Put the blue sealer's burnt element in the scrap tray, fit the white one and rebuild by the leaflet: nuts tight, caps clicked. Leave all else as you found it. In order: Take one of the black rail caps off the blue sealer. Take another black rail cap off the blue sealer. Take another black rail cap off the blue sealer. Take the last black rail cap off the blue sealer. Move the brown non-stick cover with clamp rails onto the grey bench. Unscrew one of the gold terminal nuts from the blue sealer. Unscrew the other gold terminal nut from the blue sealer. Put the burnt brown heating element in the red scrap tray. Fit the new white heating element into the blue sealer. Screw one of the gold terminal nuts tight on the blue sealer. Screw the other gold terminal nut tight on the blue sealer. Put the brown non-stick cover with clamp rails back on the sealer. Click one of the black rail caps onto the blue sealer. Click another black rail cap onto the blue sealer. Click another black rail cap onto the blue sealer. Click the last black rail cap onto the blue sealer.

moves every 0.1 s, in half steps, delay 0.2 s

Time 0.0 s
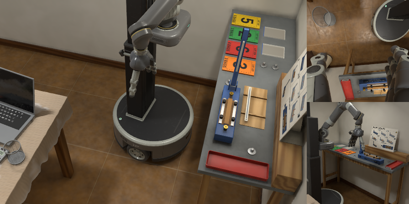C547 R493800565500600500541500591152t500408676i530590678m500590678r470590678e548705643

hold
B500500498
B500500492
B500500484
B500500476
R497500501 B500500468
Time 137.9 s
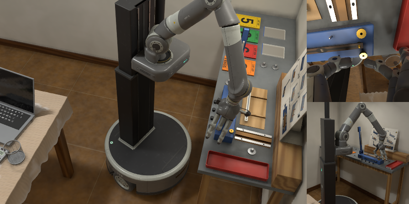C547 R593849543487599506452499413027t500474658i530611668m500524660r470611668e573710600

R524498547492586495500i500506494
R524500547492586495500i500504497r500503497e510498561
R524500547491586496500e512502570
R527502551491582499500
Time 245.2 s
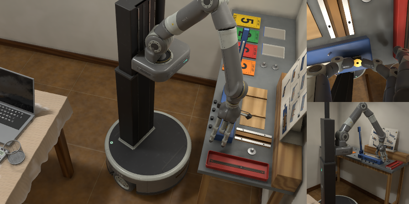C547 R598854539500600500440500420015t500479657i530595676m500517659r470603674e570709596

R500500500500510500500t500499500i500501500m500501500r500499500
R498500499500452500500t500498500m500502500r500498501
R498500499500406500500t500497500m500502500
R498500499500386500500r500497502
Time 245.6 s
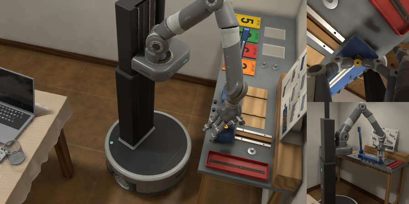C547 R598854539500600500410500456017t500478658i530595676m500519660r470604673e574711600

R500500500500384500500i500503498r500501500
R502498501500386500500r500502499
R502498501500386500500i500506497m500501500r500506496
R501500498500386500500i500514492r500513491
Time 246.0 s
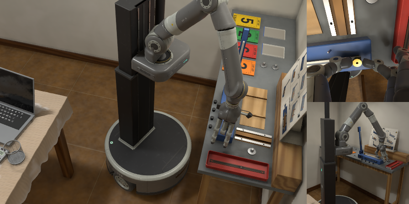C547 R598854538500600499468500405021t500476658i530597675m500520660r470602674e567708593

R500500500502388501500i500518489r500510493
R500500500502388501500t500501500i500517488r500515489
R500500500500386500500i500512491r500510492
R500500500500386500500i500508494r500507494
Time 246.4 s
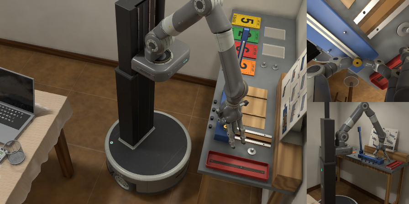C547 R599854539500600500553500415022t500475658i530610668m500521660r470610669e561707586

R500500500500386500500r500505496
R500500500500386500500
R499500502500396500500t500504501i500501499m500496500r500509492
R499500502500438500500t500505501m500495500
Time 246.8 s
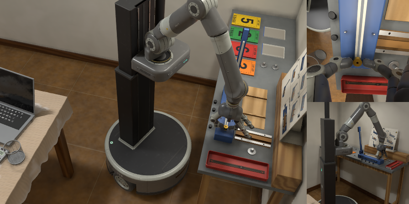C547 R599854539500600500599500488022t500476657i530624658m500521660r470616664e554707580

Rt500505500m500495500r500504496
R502500501t500501499i500499500m500497498r500503497
Rt500503497i500496504m500492495r500499500
Rt500507495i500493506m500488492r500496503
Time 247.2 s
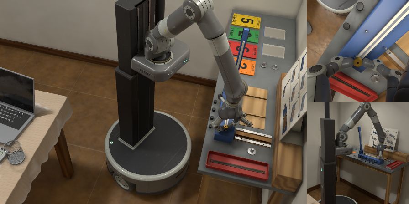C547 R598854539500600499593500537017t500479659i530625657m500519661r470621660e551707577

Ri500492506m500488493r500494505
R500498500500508500500t500508496i500492506m500487494r500495504
R500498500500548500500i500492506r500496503
R500498500500592500500i500492505
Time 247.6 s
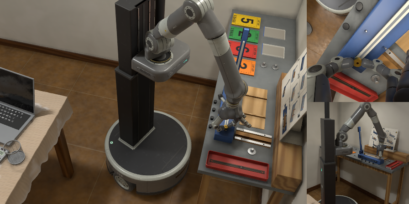C547 R599854539500600500593500536015t500479657i530618663m500518659r470614666e551707577

R501498498500612500500i500492505m500488494r500497502
R501498498500614500500i500492505
R500498500500614500500t500508496i500492505
R500498500500614500500i500492505r500499501
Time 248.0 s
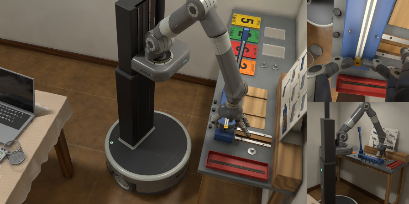C547 R599854539500600500598500479015t500479658i530608669m500517659r470610669e555707581

R498498499500614500500
R498498499500614500500
R500498500500614500500
R500498500500614500500
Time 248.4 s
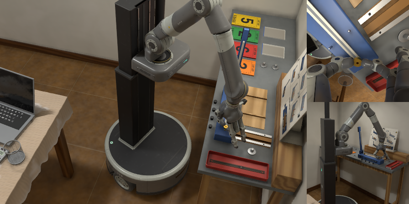C547 R598854539500600500545500411015t500479658i530599675m500517659r470608670e561707587

R498498499500614500500
R498498499500614500500
R499498502500614500500
R499498502499606502500t500506497m500491496
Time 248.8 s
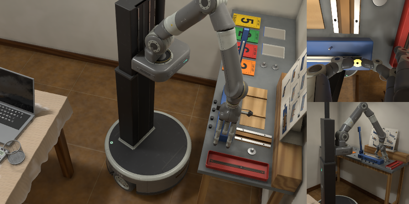C547 R598854539500600500460500409015t500479658i530598676m500517659r470606672e568709593

R500498500499564502500t500502499m500497499r500501500
R500500500498510499500t500499500m500501500
R498500499500450500500t500498500m500502500
R498500499500406500500t500497500m500502499r500500501
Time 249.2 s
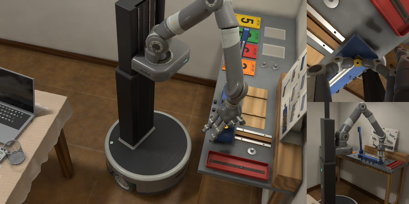C547 R598854539499600500409499458016t500479658i530598676m500518660r470606672e574711599

R500500500500388500500r500500501
R500498500500384500500r500499501
R500498500502386501500
R501500498502386501500i500509495m500501500r500507495
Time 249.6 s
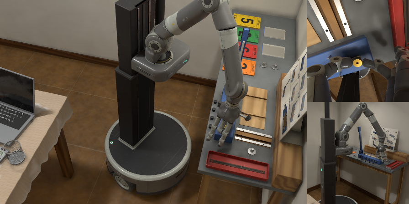C547 R598854539500600499448499415021t500476658i530598676m500520659r470606672e569709595

R501500498500386500500i500515491r500510493
R502500501500386500500i500514491m500501501r500513490
R499500502500386500500t500501500i500512492
R500500500502388501500i500510492r500507494
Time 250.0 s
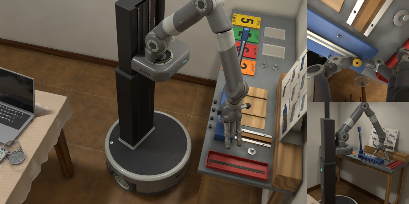C547 R599854538500600499533499406022t500475658i530606671m500521659r470611668e562707588

R500500500502388501500i500509493r500505495
R502500501500386500500i500506495r500504497
R499500502500386500500
R499498502500396500500t500504500i500502498m500496500r500502498
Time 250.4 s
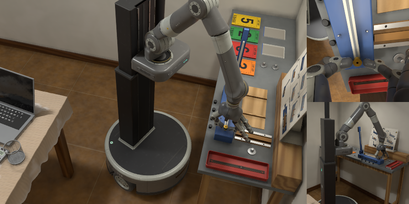C547 R599854539500600500594500466022t500476658i530620661m500522660r470621660e556707581

R500500500500438500500t500501500m500495500
Ri500503497m500495500
Rt500501499m500498498
R500500500502502501500t500505497i500500499m500494496r500502499
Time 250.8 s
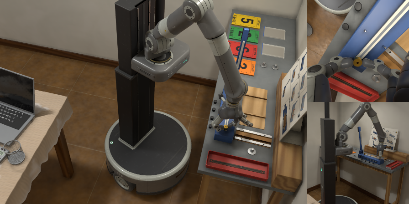C547 R598854539500600499593500536019t500477658i530622660m500520660r470621660e551707577

Rt500508496i500496503m500489494r500498502
R500500500500500500500t500508496i500493505m500488494r500494505
Rt500508497i500494504r500492506
R500498500500508500500i500497502m500488495r500492506
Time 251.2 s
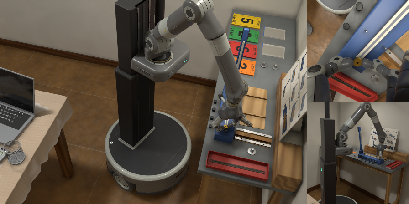C547 R599854539500600500593500536016t500478657i530617663m500518659r470620661e551707576

R500498500500550500500i500499500r500494504
R500498500500592500500m500488494r500494504
R500500500500612500500
R501500498500614500500t500508496i500504497r500495503
